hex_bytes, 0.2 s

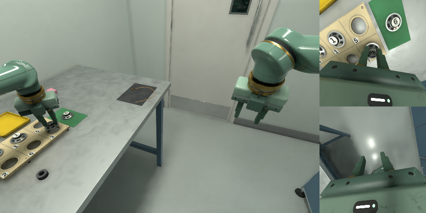R 260 299 359, 13 96 23, 86 1 -52, 44. L -420 401 449, -8 99 14, 89 1 46, 24. Base. Camera 461, 0 59 81, 100 0 0

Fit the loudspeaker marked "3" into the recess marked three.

8008008008008008009AB7C0800856800800800E3C800800800
